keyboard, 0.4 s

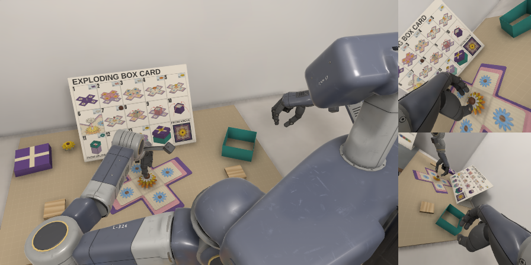R 300 648 845, -23 97 6, -94 -24 25, 18, tips 15 30 124, 24 63 125, 6 63 125, -10 40 66, -22 39 60. L -156 734 698, 0 100 0, 1 0 -100, 28, tips 15 -25 124, 24 -68 126, 6 -68 125, -10 -40 66, -21 -39 60. Camera 816, 1 64 77, 100 -2 0

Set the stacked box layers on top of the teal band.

L> f1
